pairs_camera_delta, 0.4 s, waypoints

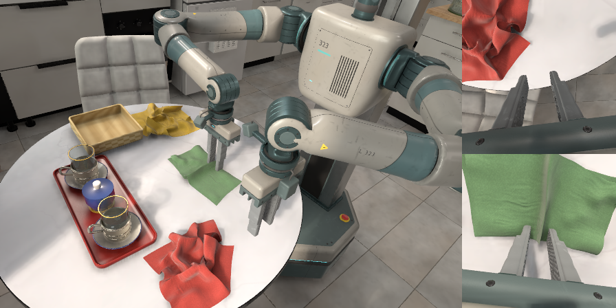R -49 28 984, -11 76 64, -68 -53 50, 27. L 64 148 677, -11 76 64, 72 -39 57, 36. Camera 1409, 11 -76 -64

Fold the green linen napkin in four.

R: position x=+0 y=+3 z=+2 rotation rx=+0.4 ry=+0.2 rz=-0.2 grip=-3 | L: position x=+0 y=+0 z=+0
